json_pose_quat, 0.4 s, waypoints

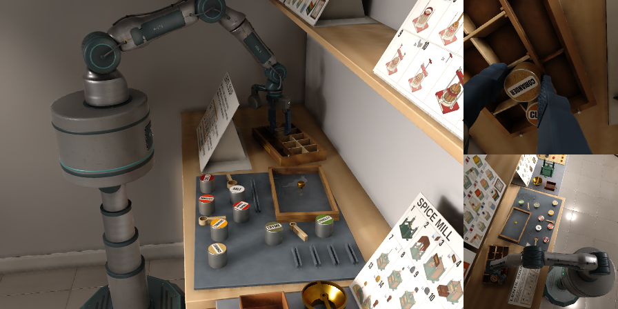R 665 160 55, -1 1 -100, -84 55 1, 49. Base. Camera 323 -1680 847, 8 90 -43, 99 -10 -4
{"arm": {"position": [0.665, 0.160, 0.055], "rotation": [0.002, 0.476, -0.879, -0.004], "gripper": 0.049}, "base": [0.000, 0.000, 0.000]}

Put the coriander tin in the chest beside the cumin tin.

{"arm": {"position": [0.664, 0.160, 0.054], "rotation": [0.002, 0.476, -0.879, -0.003], "gripper": 0.064}}
